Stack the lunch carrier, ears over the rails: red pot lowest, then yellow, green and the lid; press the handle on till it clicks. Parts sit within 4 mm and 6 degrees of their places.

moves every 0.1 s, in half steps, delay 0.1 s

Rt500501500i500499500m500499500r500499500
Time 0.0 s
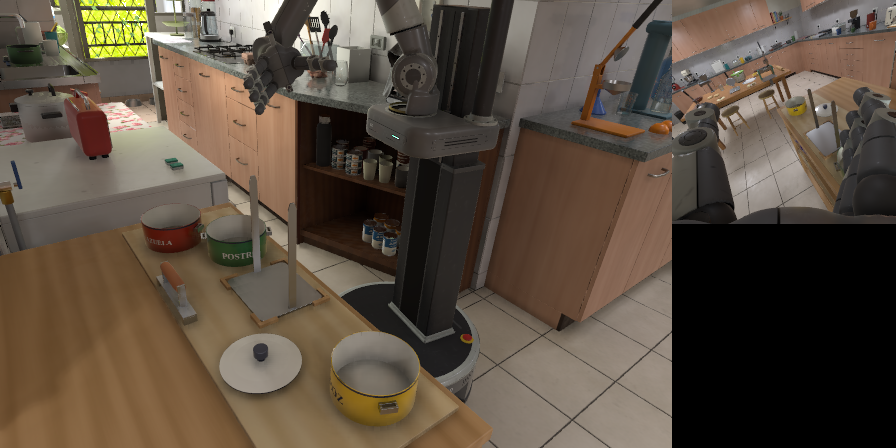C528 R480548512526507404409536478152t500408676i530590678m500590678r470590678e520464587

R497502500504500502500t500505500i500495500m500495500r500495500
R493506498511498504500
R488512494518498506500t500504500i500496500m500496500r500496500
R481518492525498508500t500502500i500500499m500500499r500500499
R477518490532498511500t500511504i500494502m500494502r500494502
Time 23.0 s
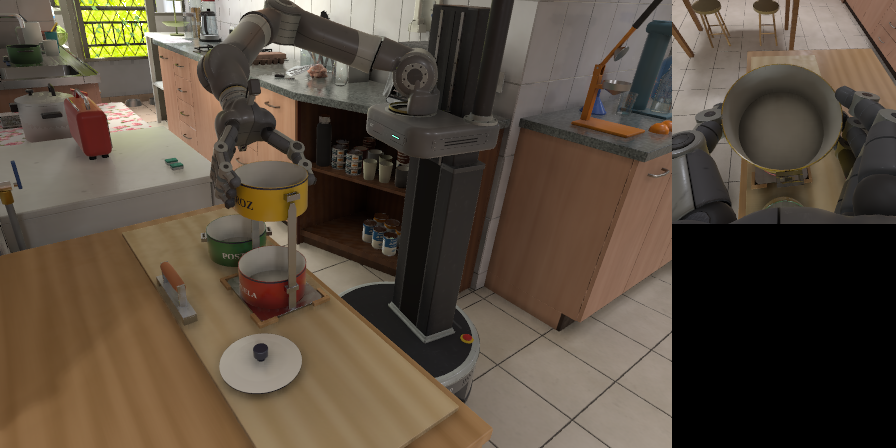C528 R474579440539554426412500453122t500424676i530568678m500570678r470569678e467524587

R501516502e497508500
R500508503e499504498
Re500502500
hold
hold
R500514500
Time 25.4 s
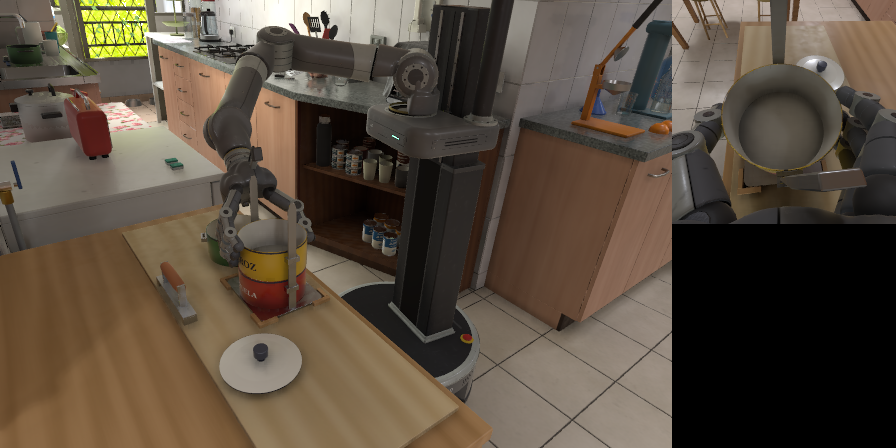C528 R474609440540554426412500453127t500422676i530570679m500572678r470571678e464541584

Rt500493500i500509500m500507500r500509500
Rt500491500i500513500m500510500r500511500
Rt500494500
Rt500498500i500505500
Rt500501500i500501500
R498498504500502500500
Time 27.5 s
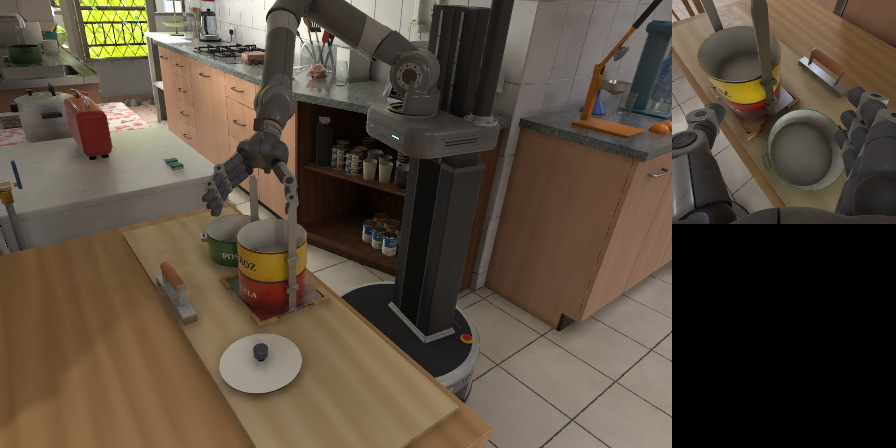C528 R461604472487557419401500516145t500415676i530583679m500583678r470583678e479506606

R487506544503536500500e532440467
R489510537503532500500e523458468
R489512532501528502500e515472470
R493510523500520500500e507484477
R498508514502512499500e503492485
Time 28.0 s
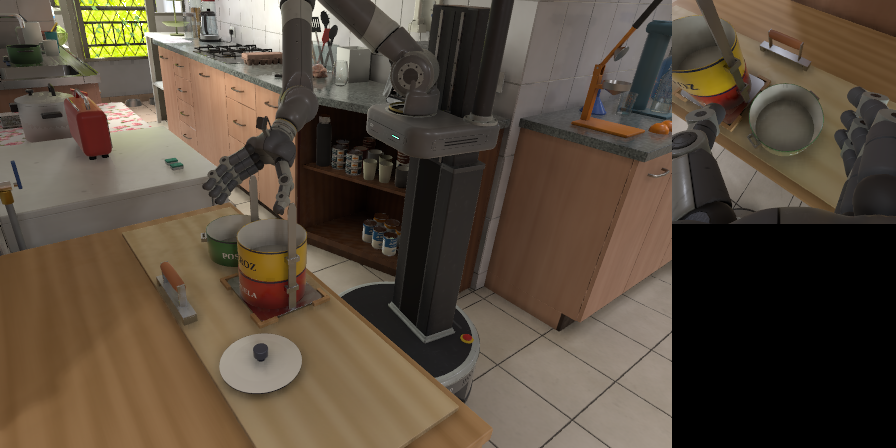C528 R457606483463558427411500545145t500415676i530583679m500583678r470583678e486492599

Re502496490
R500502500500502500500
hold
hold
R499512496
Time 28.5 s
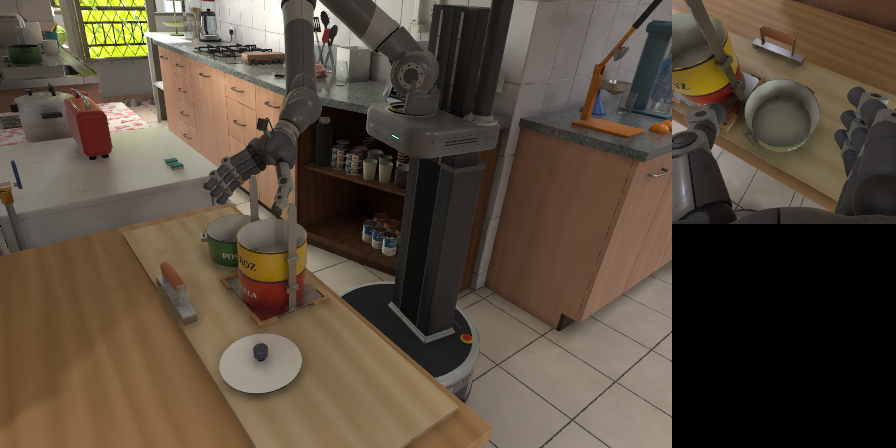C528 R457607485460558429413500549145t500415676i530583679m500583678r470583678e486491597

R497528493
R492546491
R492558486500498500500
R489558480
R486552476
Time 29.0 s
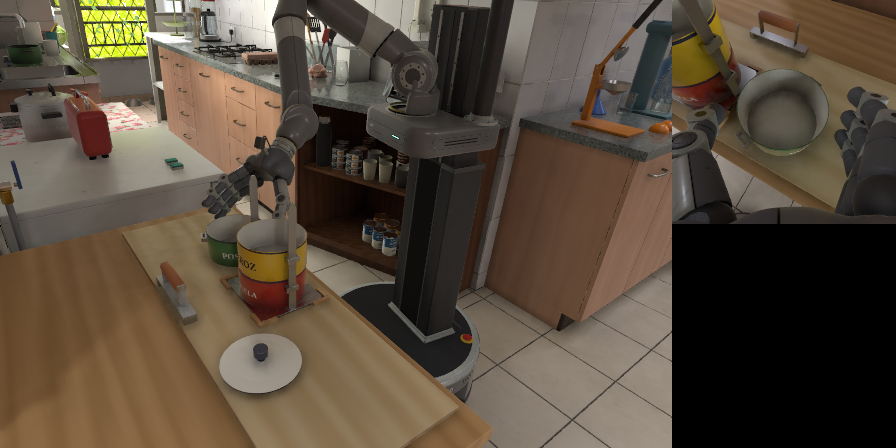C528 R455618482461558428412500548145t500415676i530583679m500583678r470583678e479500595

R487538477
R491524482
R497510490
hold
hold
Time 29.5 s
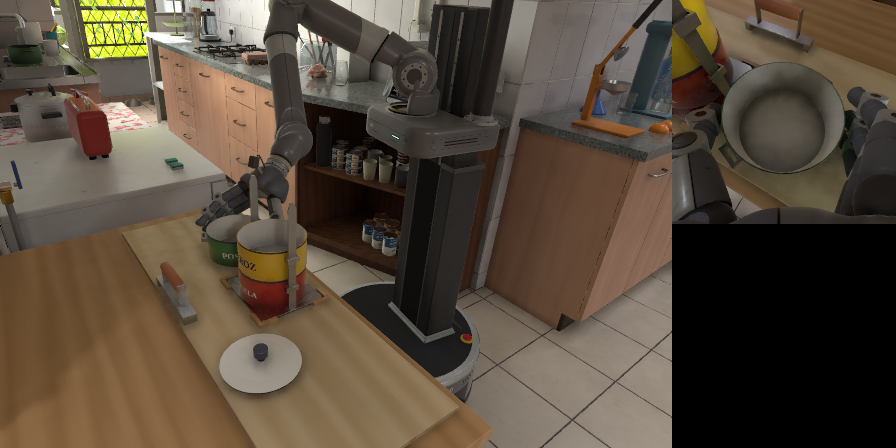C528 R453626477461558428412500548145t500415676i530583679m500583678r470583678e473510590

hold
R498498501t500509500i500493500m500492500r500492500
Rt500513500i500489500m500488500r500488500
Ri500490499m500489500r500489500
Rt500508500i500490500m500496500r500496500
R500500500t500493500i500497500m500501500r500496500
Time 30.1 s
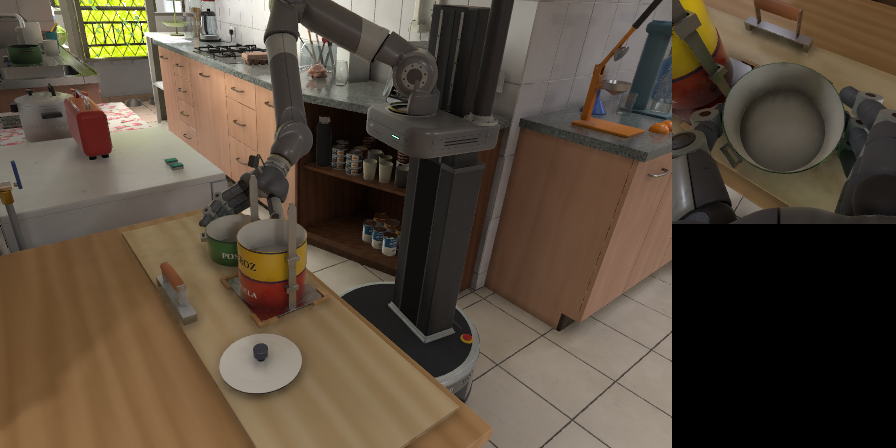C528 R452625477461558429412500548126t500424676i530572678m500574678r470572678e473509590

Rt500495500i500501500m500499500r500499500
Rt500511503i500494501m500491501r500493501
R500498500t500530503i500485501m500483502r500486501
R500482500t500544501i500477501m500476502r500477501
R500460500500502500500t500541500
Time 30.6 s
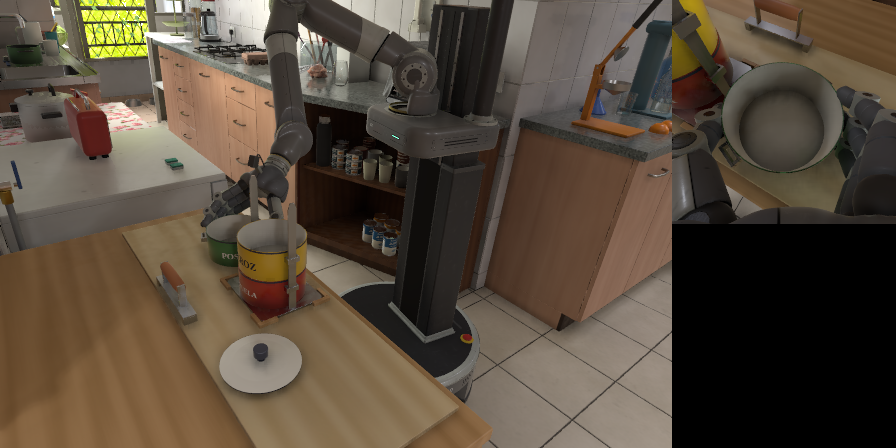C528 R452625477461558429412500548124t500424677i530568679m500572678r470569678e473509590

R500432503500510500500t500542499i500478500m500475501r500477500
R497412505500516500500
R497400505500522500500t500541499
R497398505501528502500e584398471
R498398501500530503500t500539500i500479501m500477501r500479501e594404463
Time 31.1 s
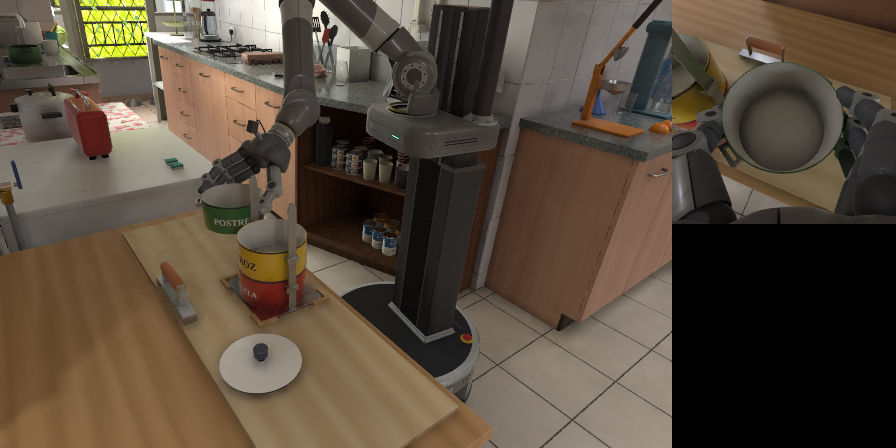C528 R451603478451558435420501560123t500425677i530568678m500571678r470568678e486490587

R499402498500532500500t500536500i500481501m500478501r500480501e608408452
R501408492500534500500t500535501i500482501m500479501r500481501e614418444
R507414484501534502500t500533501i500483501m500480501r500482501
R512422477501532502500t500532501m500481501
R516432472498532501500i500484501r500483501
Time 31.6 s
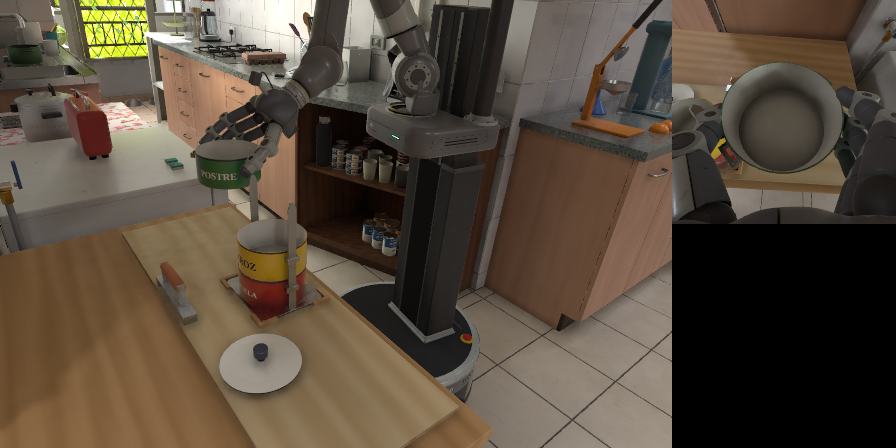C528 R452578477433558453443500582123t500424676i530568678m500571678r470568678e515466574

R518442465498532501500t500531501m500482501
R523450456501534502500r500484501
R530458445501536502500
R538470436500536500500t500530502i500485501
R540480429500536500500m500483501e465540415
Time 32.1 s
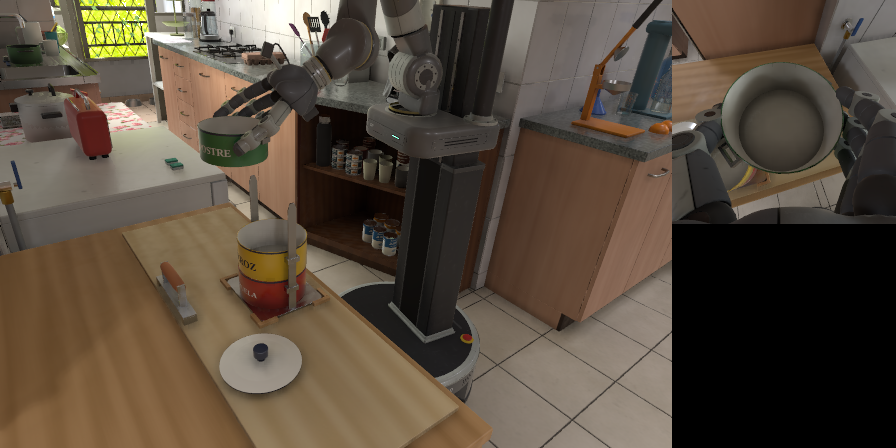C528 R458564465422557477472501596123t500424676i530568678m500571678r470568678e525463561

R542492425500536500500
R543502422500536500500t500529502
R543506422501532502500
R540510429501528502500
R531510447500522500500
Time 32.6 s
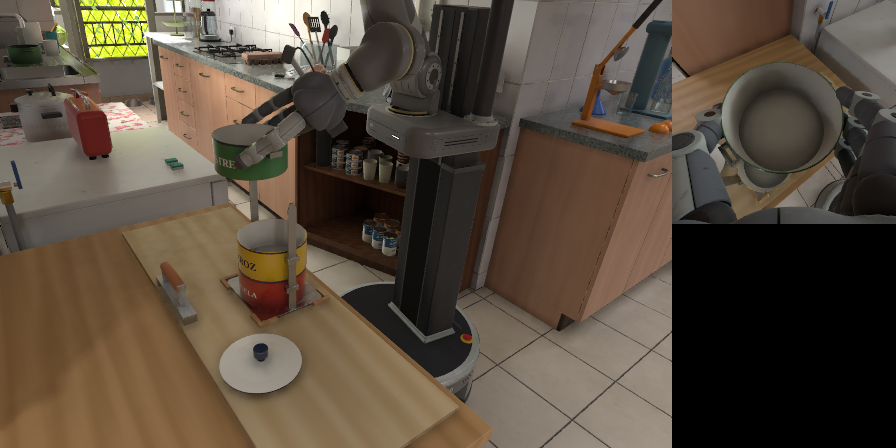C528 R470564445419558504505500600123t500424676i530568678m500571678r470568678e520477533

R519506467498514501500
R509502485498506501500
hold
R500498500
hold
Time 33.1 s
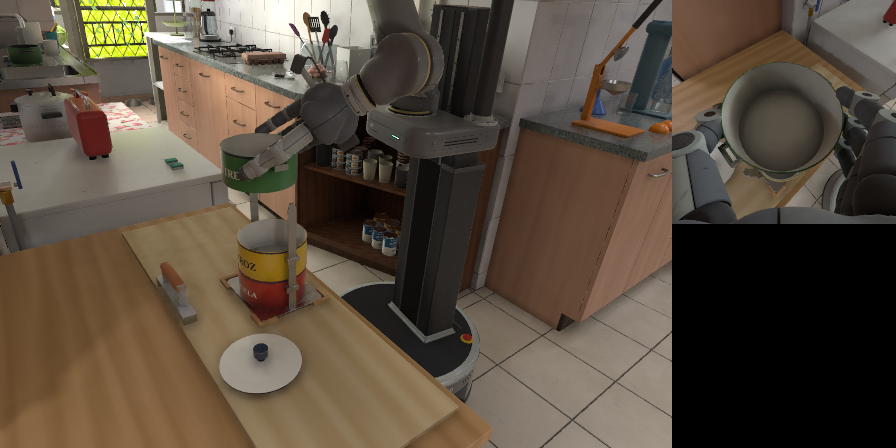C528 R473565439420558512515500599123t500424676i530568678m500571678r470568678e523485520

hold
R508502501
R518504501
R523506500498500501500e503504495
R520510499
R510520502
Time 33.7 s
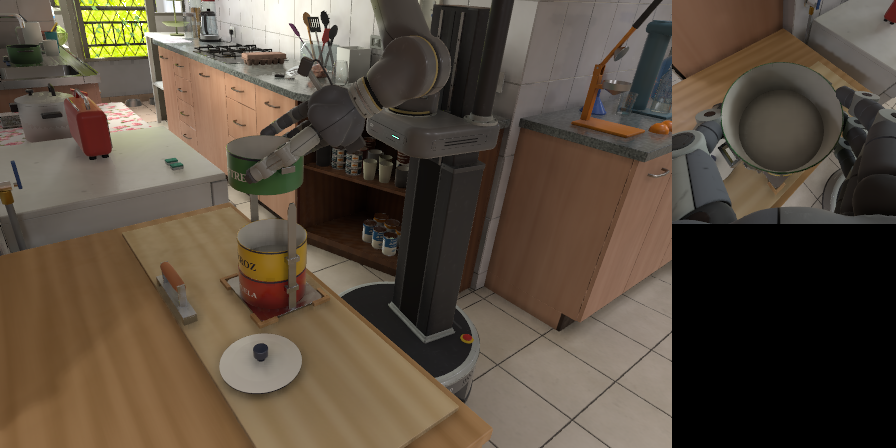C528 R477566438419558511515501599123t500424676i530568678m500571678r470568678e523485520

R504530502
R500540500
R500546500
R501538502
R501526502
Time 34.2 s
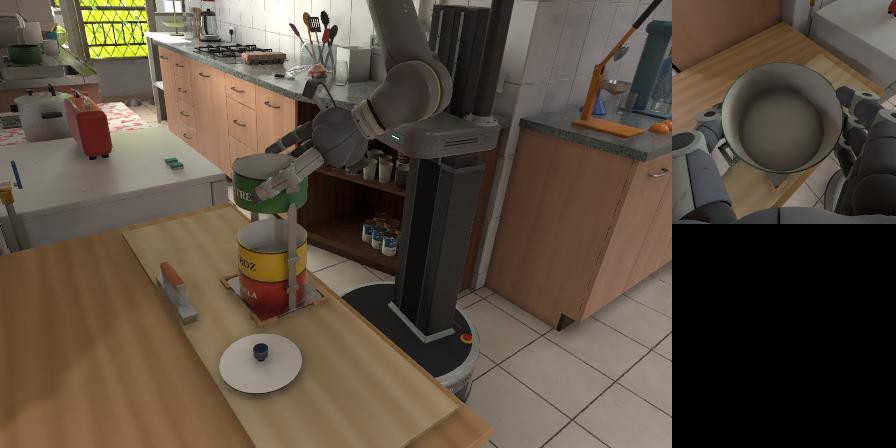C528 R478576438419558512515501599123t500424676i530568678m500571678r470568678e523489517

R500518500
R500518500
R500512500
hold
hold
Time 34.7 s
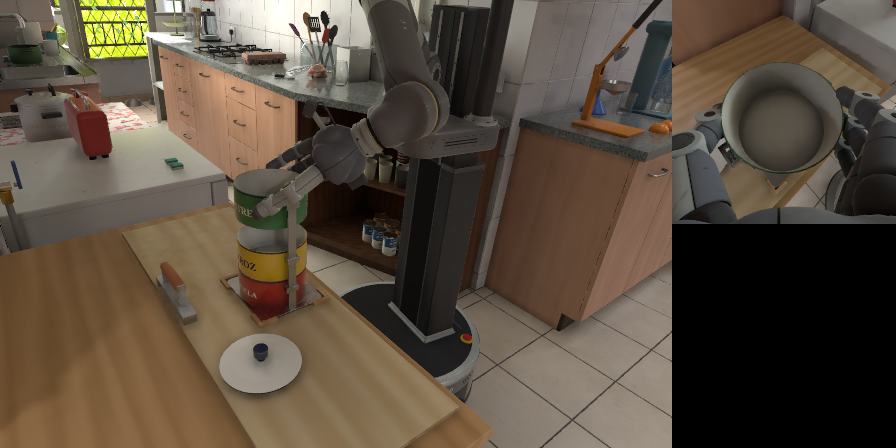C528 R478582438419558512515501599123t500424676i530568678m500571678r470568678e522491515

hold
hold
R501514502e492510496
R501530502
R500540500
R502540499
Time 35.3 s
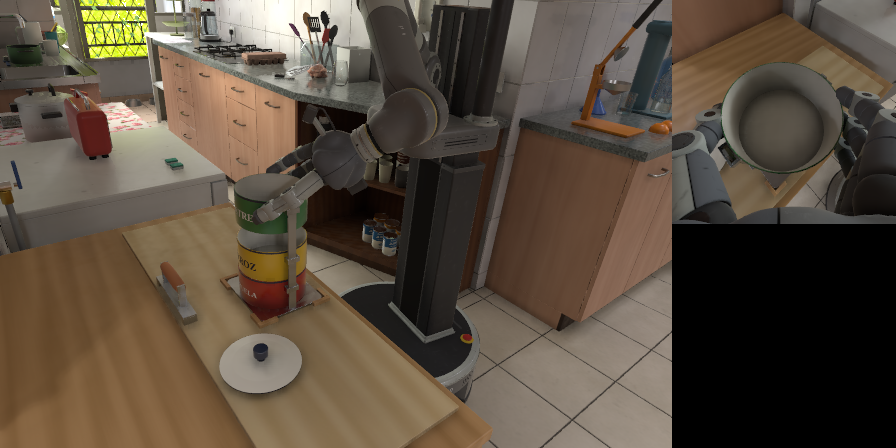C528 R478585439419558512515501599123t500424676i530568678m500571678r470568678e521493514

R501532502
R500524503
hold
R502502499
hold
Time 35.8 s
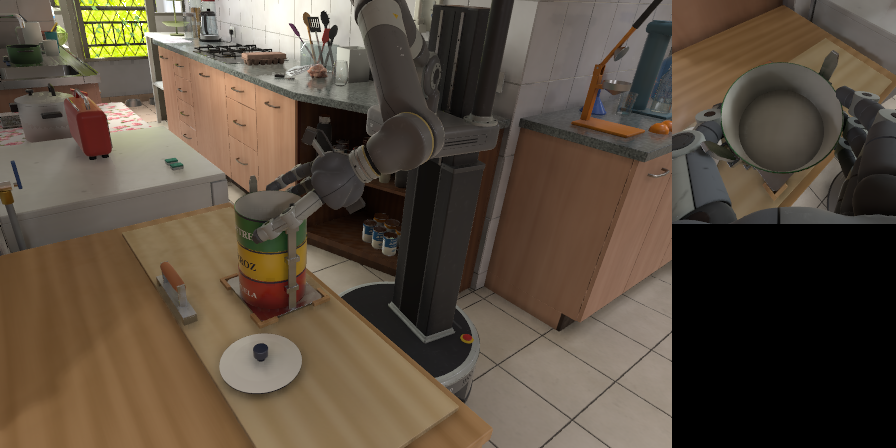C528 R478593439419558512515501599123t500424676i530568678m500571678r470568678e520497511

hold
Rt500522502i500489501m500488501r500489501
R500500503t500507501i500496500m500496500r500496500
Rt500499500i500501500m500501500r500501500
R500498500t500498500i500502500m500502500r500502500
Rt500497500i500503500m500503500r500503500
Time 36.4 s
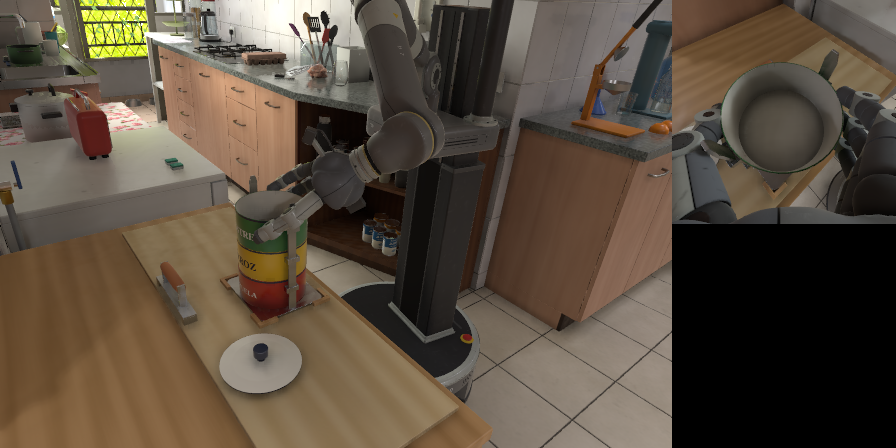C528 R478593439419558512515500599127t500422676i530569678m500572678r470570678e520497511

Rt500496500i500504500m500504500r500504500
Rt500491500i500513500m500511500r500512500
Rt500494500m500509500
hold
Rr500503500
Rt500501500
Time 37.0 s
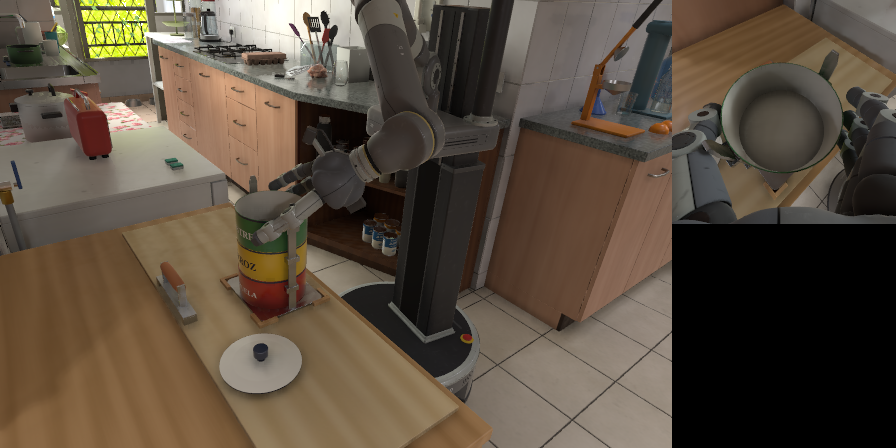C528 R478593439419558511515501599146t500414676i530583678m500583678r470582678e520497511

R506498501
R519494498500496500500
R529488495500494500500
R533486494500494500500
R537488491500494500500
R538488487501494502500e512496496
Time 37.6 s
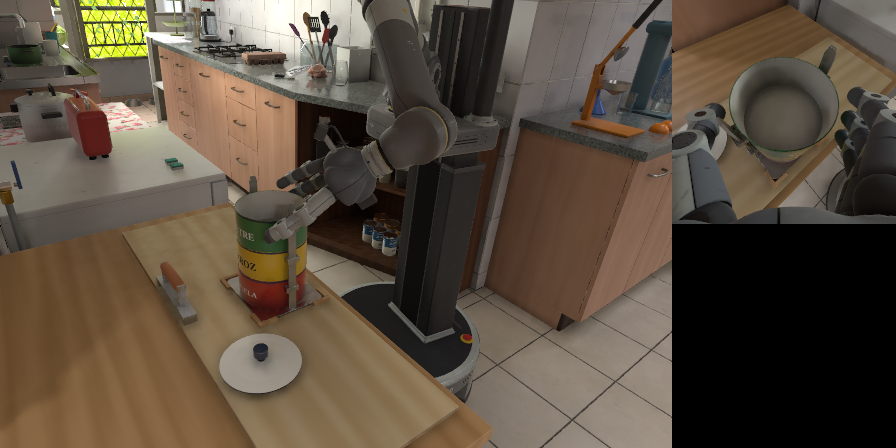C528 R484591437419558508511501599145t500415676i530583678m500583678r470583678e523495511

R543488481501492502500
R547490472500488500500
R552492463500486500500
R554494452500484500500
R550498437500480500500e514522479
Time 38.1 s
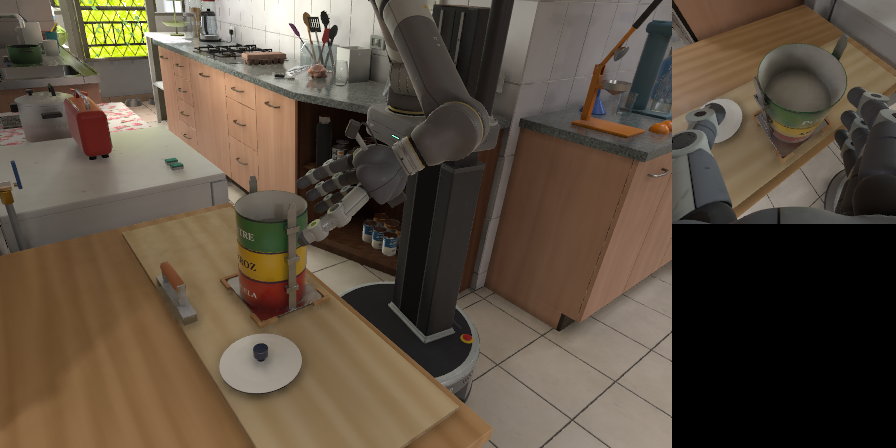C528 R496588430418557501501501600145t500415676i530583678m500583678r470583678e528494509

R544506424500474500500e507532474
R528514413500472500500e499538473
R506520408498468501500e487542477
R477528411498464501500e467542488
R452534421500462500500
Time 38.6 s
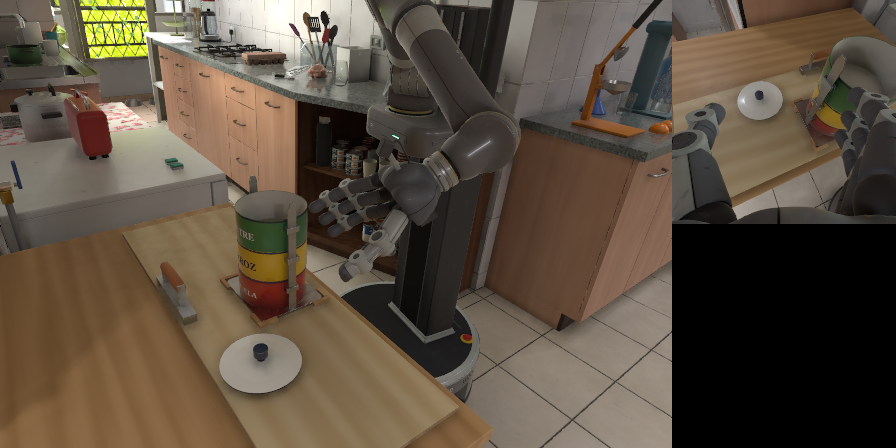C528 R506591408420557482478500597145t500415676i530583678m500583678r470583678e529504502

R433540436499462498500
R420544451499462498500
R417546467499462498500
R422544483497466500500
R437538495497474500500e438518532
